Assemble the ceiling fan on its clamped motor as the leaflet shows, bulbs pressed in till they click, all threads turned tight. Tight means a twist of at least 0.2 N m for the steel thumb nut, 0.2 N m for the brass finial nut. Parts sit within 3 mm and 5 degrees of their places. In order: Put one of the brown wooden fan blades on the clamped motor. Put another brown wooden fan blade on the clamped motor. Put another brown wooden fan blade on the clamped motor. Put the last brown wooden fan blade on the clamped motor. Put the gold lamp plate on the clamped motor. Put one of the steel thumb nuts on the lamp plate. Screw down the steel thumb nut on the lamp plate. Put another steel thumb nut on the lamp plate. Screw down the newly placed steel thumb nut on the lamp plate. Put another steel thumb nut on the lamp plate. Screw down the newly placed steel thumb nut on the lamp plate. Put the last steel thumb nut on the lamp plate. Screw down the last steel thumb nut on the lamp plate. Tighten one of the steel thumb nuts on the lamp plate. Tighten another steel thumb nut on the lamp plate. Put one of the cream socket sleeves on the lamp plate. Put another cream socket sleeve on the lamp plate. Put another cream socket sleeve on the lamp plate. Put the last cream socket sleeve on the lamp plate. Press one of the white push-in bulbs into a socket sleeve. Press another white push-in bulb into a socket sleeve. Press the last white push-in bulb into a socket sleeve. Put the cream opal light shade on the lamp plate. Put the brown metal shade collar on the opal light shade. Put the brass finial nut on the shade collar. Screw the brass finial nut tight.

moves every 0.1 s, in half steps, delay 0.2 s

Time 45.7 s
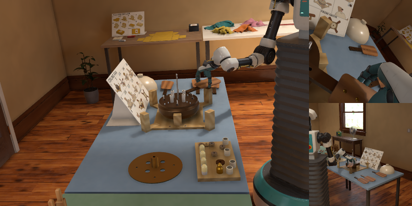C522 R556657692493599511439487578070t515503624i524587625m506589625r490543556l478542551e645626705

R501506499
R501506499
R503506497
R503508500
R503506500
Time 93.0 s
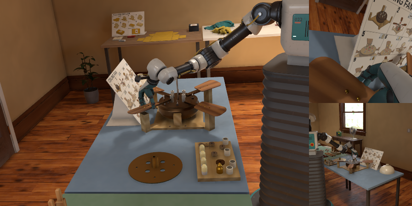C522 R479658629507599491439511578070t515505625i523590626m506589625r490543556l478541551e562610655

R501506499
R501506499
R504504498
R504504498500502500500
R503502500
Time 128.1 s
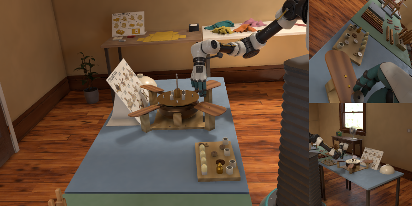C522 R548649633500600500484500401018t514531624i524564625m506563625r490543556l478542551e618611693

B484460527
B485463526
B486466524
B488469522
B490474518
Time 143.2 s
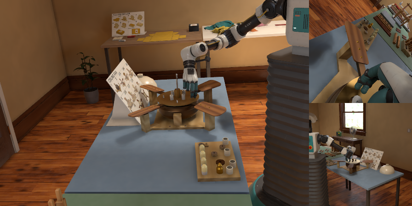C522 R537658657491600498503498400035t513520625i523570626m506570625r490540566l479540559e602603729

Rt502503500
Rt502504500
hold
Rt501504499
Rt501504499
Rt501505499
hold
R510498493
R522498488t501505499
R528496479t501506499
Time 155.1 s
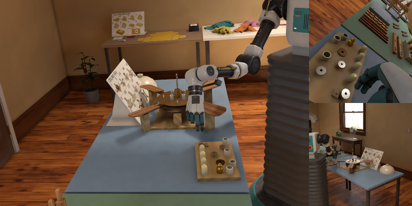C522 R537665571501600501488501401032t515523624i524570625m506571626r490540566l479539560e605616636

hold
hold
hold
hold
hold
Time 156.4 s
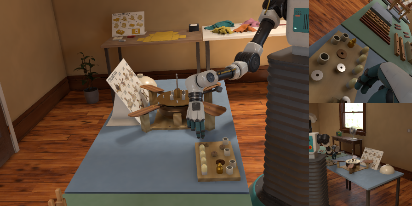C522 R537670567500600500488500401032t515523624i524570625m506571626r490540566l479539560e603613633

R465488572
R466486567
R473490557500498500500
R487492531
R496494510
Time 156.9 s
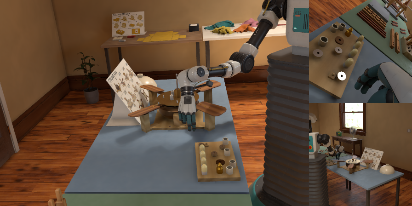C522 R528667583500600500488500401032t515523624i524570625m506571626r490540566l479539560e599616643

hold
hold
hold
hold
B500500505
B500501518
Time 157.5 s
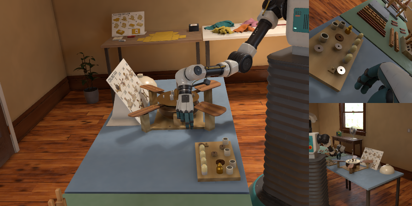C522 R527667586500600500489500401032t515523624i524570625m506571626r490540566l479539560e597616646

B500502536
B500502552
B500502562
B500503562
B501503555
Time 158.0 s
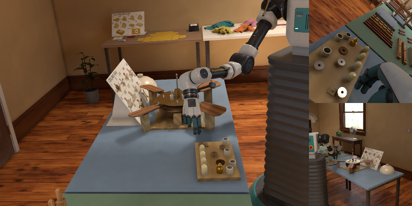C522 R535667568500600500501500400032t515523624i524570625m506571626r490540566l479539560e598616638

B501502541
B500501522
hold
hold
hold
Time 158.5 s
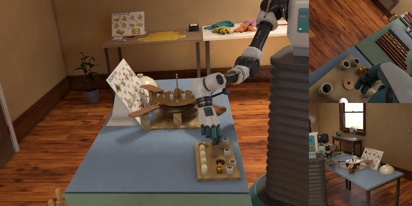C522 R548667547500600500515500401032t515523624i524570625m506571626r490540566l479539560e601616623

hold
hold
hold
hold
R504506501t500498501i500502500m500502500
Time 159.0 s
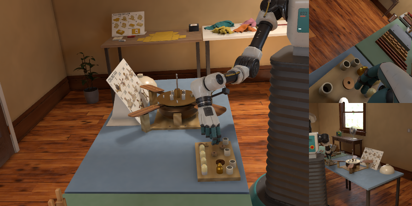C522 R548667547500600500515500401032t515523624i524570625m506571626r490540566l479539560e601616623

R504516501
R504514501t500499500
hold
hold
hold
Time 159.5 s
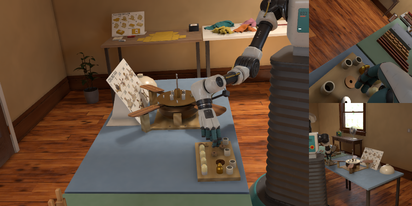C522 R548670547500600500515500401036t515522624i524572625m506572626r490540566l479539560e601616623

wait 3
R503496500
hold
hold
R503516500
R503536500
R503548500
R503546500
R503540500
R501528501
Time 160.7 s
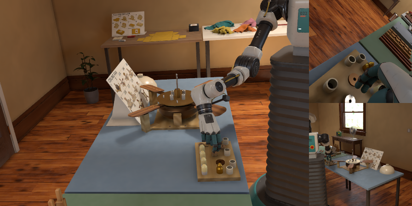C522 R548676547500600500515500401036t515522624i524572625m506572626r490540566l479539560e600615622

R501512501
hold
hold
Rt500506500i500494500m500493500
Rt500502500i500498500m500498500
Rt501506499i499497499m500497499r500501499l500501499
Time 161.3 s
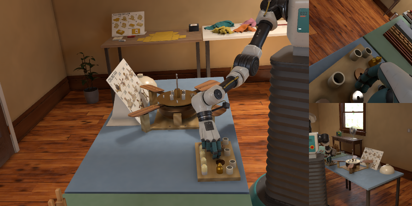C522 R548683547500600500515500401036t515522624i524572625m506572626r490540566l479539560e599613621

Rt500504500i500494500m500494500r500501500l500501500
Ri500495500m500495500
Rm500495500r500500501
Ri499500500m500496500
Rt501503499i499497499m500498499l500500499
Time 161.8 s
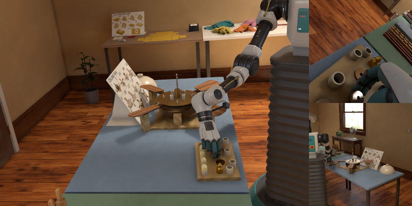C522 R548683547500600500515500401022t515528624i524565625m506565626r490541566l479540560e599613621

Rt501507498i499496499m500497498r500500497l500500497
Rt501506498
R503492500t500507498r500500497
R501468501t500507498i500496499m500497499r500500497l501501498
R499440507500502500500t500508498i500495499l501501498
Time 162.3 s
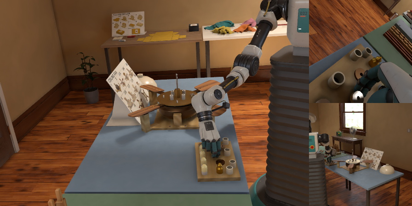C522 R548683547500600500515500401019t515529624i523564625m506562625r490540564l478540557e599613621

R487418529r500500497l501501498
R473410552500504500500t501509498m500496499r500500497l500500498
R459412572501504499500t502510498i499494499m500495499l500500498
R450420585501506499500t502511497i499493498m500495498r500501497l500500498
R444428591t502512497m500494498l500501498
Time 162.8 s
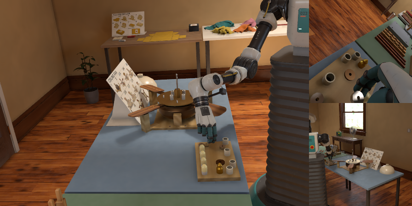C522 R544667554500600500513500401018t515530624i524564625m506562625r490540560l479541554e599618628

R444432593500504500500t501513497i499491498m500493498
R447436590r499501499l500501498
R450444585501502499500i498492498r499501499
R457452572501502499500
R466460556t502512497i498494498m499495498r500501499
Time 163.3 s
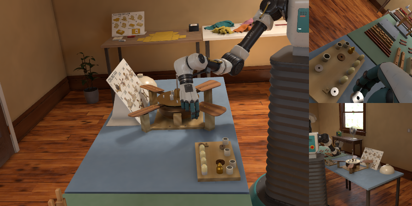C522 R529650578500600500509500400017t515530624i525563626m507561625r490542557l478542551e588618647

R481476534500502500500t502510497i499495498m499497498
hold
hold
Rt501509498
B500499499
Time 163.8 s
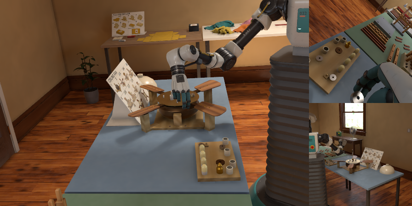C522 R523644588500600500508500400018t515530624i524564626m506562625r490543556l478542550e581614657

B498494491
B496485477
B493476462
B490468450
B488464444
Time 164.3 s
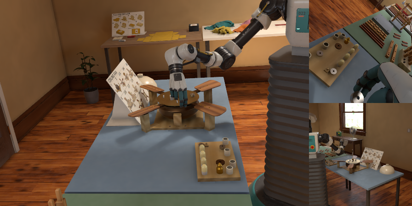C522 R519643597500600501504501400018t515530624i524564625m506562625r490543556l478542550e579614662

B488463443
B489467448
B492474459
B495483473
hold
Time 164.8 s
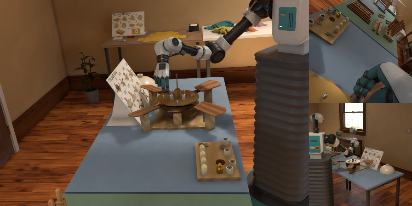C522 R502644646500600500485500401018t515530624i524563625m506562625r490543556l478542550e575614696

hold
hold
hold
hold
Rt500510497m500497499
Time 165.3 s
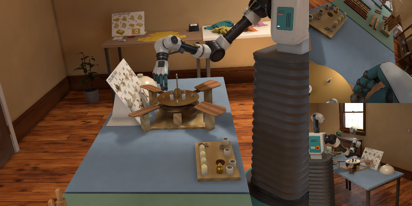C522 R502644651500600500482500402018t515530624i524563625m506562625r490543556l478542550e575614704

hold
hold
hold
R496502521
R488510544500502497500
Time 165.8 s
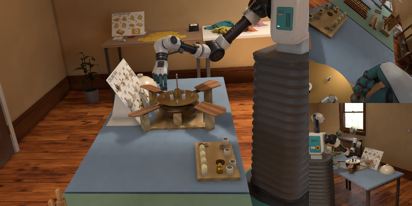C522 R501644653500600500481500402018t514530624i524564625m506562625r490543556l478542550e575614704

R484520554
R487526546
R494534527
R500536508500500500500
R504522498
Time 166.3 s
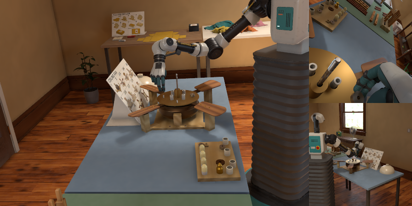C522 R498649663502600500481501402018t514530624i524564625m506562625r490543556l478542550e574612710

R504506498
hold
hold
hold
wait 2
R504496498500500503500
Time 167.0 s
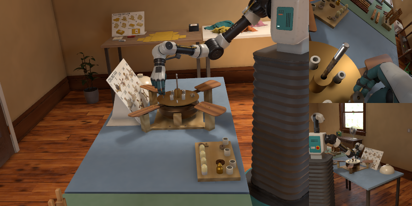C522 R498654663502600500481501402018t514530624i524564625m506562625r490543556l478542550e575613710

R504498498
R504502501501500501500
R503506500
R503506500
R503506500t502509498i499493498
R503506500
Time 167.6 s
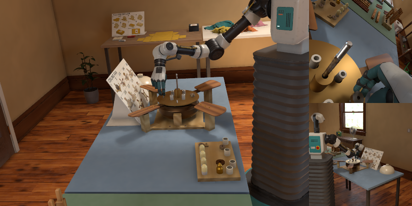C522 R498655663501600501481501402018t514530624i524564625m506562625r490543556l478542550e575613710

R503506500
R503506500
R503504500
hold
hold
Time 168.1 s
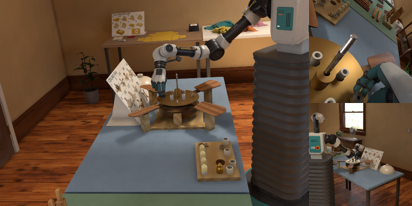C522 R498658663501600501481501402018t515530624i524563625m506562625r490543556l478542550e576614709

R503498500t501505499i499497499m500498500
Rt500499500i500499500m500499500
Rt500498500i500502500m500502500
Rt500496500i500504500m500505500
Rt500494500i500507500m500508500r500499502l500499501
Rt500496500m500507500r500497503l500498505
Ri500503500r500498506l500499504
Rr500499504l501498504
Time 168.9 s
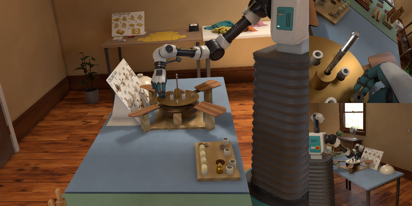C522 R498658663501600501481501402027t515526624i524568625m506567625r490542556l478542551e576614709

R504496498l501499504
R506498497499500501500m501500500r500500502l501499504
R505500491r500500502l500500503
R501498482r500500502
R504496476r500500502l500500501
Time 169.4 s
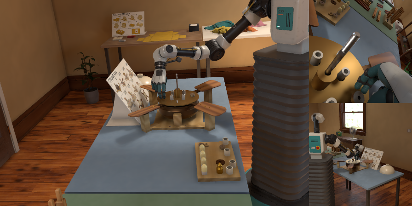C522 R498658663501600500481501402033t515523624i524571626m506571625r490540562l479539558e576614709

R515496476r500500502
R519496474r500500502
R516496468t502508500
R503496465t502511499
R489496468t501513499
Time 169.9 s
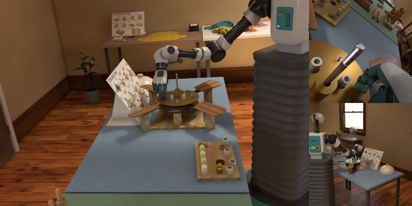C522 R500659659500600501480501402040t513515625i524571626m507571625r490540565l478539559e577616706

R477496478t498513498
R469496495
R472498509t495503499
R481496520t498497500
R494496527t498495501
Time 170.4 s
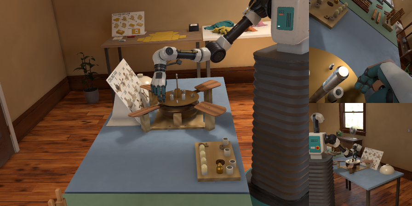C522 R496659652501600500481500402027t517529623i524571626m507571625r490540566l478539559e574614699

R506496531t499492502
R519498529t500490502
R529498522t503488502
R537500508t505489502
R538498492t509493501
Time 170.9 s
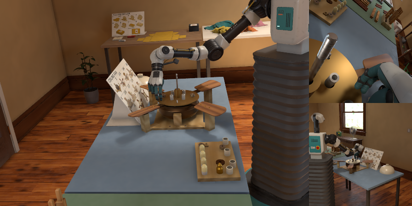C522 R494659658500600500481500402026t510529623i524571626m507571625r490540566l478539559e573612702

R531498477t510499501
R518498467t508503500
R503498465t505506500
R488496472t501507499
R478496485t499507499
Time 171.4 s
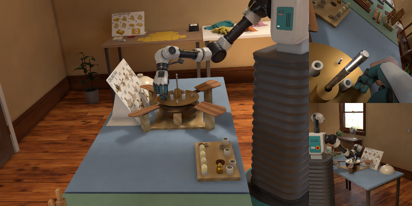C522 R501659657500600500481500402041t518515625i524571626m507571625r490540566l478539559e578616705

R473496496t496506499
R473496508t494505499
R479498522t492501500
R489498531t492497500
R504498537t492494501
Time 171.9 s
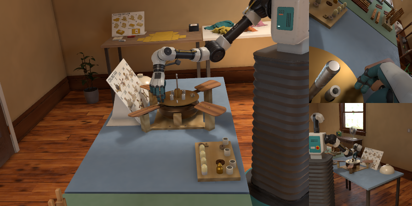C522 R495659652501600500480500402028t522528624i524571626m507571625r490540566l478539559e573613698

R518500533t495491502
R530500523t499488502
R537500508t502488502
R538500492t507491502
R531498479t510497501
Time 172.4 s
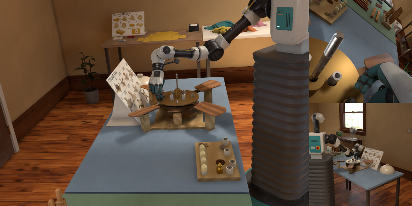C522 R495659659500600500481500402029t507527623i524571626m507571625r490540566l478539559e574613704

R519498468t511502501
R505496466t509507500
R488496469t505511499
R478496479t499509499i499497500m500498500
R470496494t495512498i499495499m499495499r500500498l500500498
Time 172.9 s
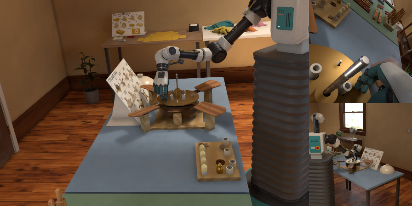C522 R500659655500600500481500402043t518513625i524571625m507571625r490540566l478539559e577616704

R472496509t494514497i499493498m499493498r500500497l501500497
R478498523t494499500i500502500m500502500r500500501l500500501
R491498533t495494502r500500502
R505496532t496490502l500500502
R519498532t496488502
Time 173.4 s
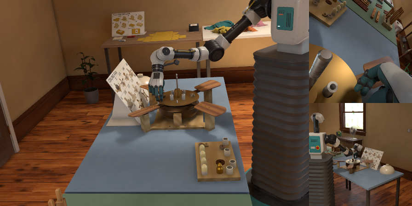C522 R494659654501600500481500402019t517531622i523565624m506566624r490540564l479539558e573612698

R533498523t500488502
R538498509t503490501
R538496492t506495501
R528496477t505500500
R515496467t504503500
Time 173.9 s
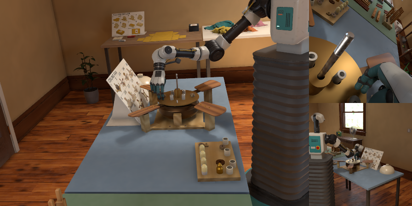C522 R497659660500600500481500402037t510518625i523570625m506571625r490540566l479539560e576614706

R501498467t502505500
R487496471t501507500
R475496482t499507499
R467494494t496508499
R468496511t494506499
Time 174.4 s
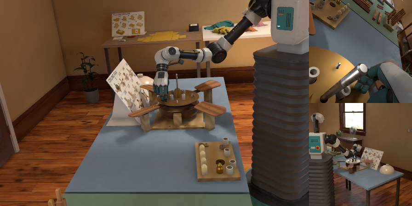C522 R500659653501600500480500402038t519517625i523570625m506571625r490540566l479539560e577616702

R474498525t493501500
R488498536t494498500
R505496538t496496500
R521496533t498494501
R532496522t500494501
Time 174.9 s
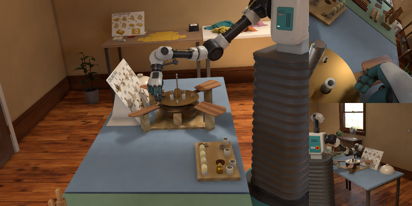C522 R493659655501600500481500402026t514529624i523570625m506571625r490540566l479539560e572611698

R538496506t503494501
R539498491t505496501
R531496477t507499500
R517496464t508503500
R502496460t507506500
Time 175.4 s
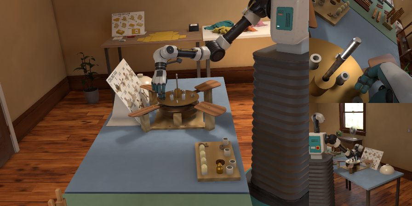C522 R499659660500600500481500402037t509518624i523570625m506571625r490540566l479539560e577615708

R486496465t504509499
R474496478t500508499
R467496497
R471496511t497501500
R477496525t496498500
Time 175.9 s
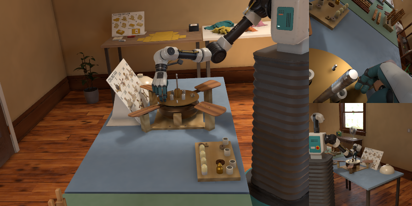C522 R498659652501600500481500402031t519524624i523570625m506571625r490540566l479539560e576615700

R491496533t496497501
R507498537t496494501
R521498533t497492502
R533498523t500491501
R533498512t502492501
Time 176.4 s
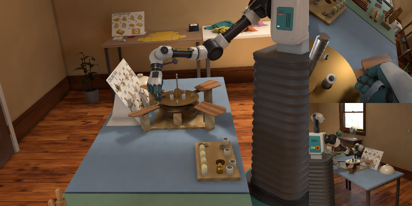C522 R493658658500600500481500402026t513529623i523570625m506571625r490540566l479539560e572611700

R524498501t505496501
hold
Rt503502500
hold
R510496496t502504499
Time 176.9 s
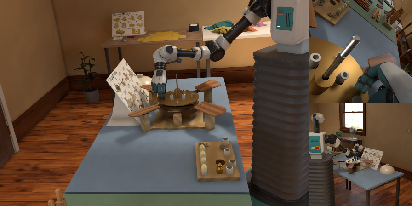C522 R498659661500600500481500402037t514519625i523570625m506571625r490540566l479539560e576615707

R521496487t501505499
R525496477
R516496466t501506499
R502496463t501507499
R485496466t500508499
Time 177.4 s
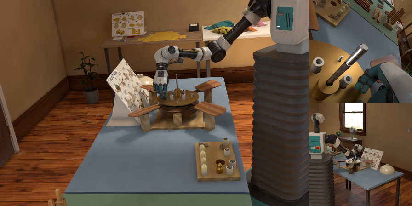C522 R501659659500600500481500402036t516519625i523570625m506571625r490540566l479539560e578616707

R473496479t499503500
R467496497t497501500
R471496511t498498500
R479496525t498496501
R492496531t499495501
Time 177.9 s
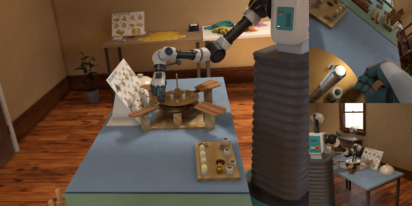C522 R496659652501600500481500402028t517527624i523570625m506571625r490540566l479539560e574613698

R507496537t499494501
R519496532t501493501
R533498523t502493501
R541498506t503494501
R541498489t505497501
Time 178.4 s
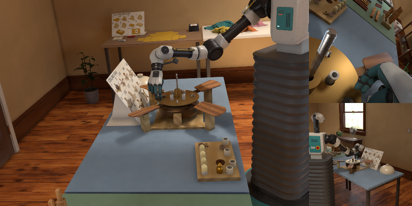C522 R494659659500600500481500402030t512525624i523570625m506571625r490540566l479539560e573612703

R529496475t504500500
R516496466t503503500
R501498465t500504499
R485496469t499505499
R474496481t498504499
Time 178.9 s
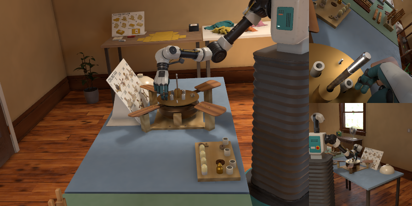C522 R501659657500600500481500402037t517519625i523570625m506571625r490540566l479539560e578617706

R467496497t496503500
R469496512
R475496526t495499500
R490496534t496497500
R507498537t498496500
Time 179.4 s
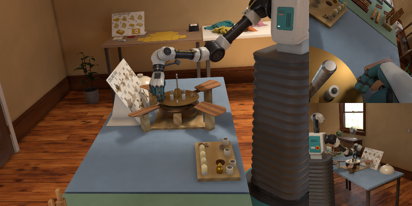C522 R495659653501600500481500402028t517527624i523570625m506571625r490540566l479539560e573612697

R521496531t499495501
R533496520t501495501
R533496515t503496501
R523496514t504499500
R509496514499488499500t503501500
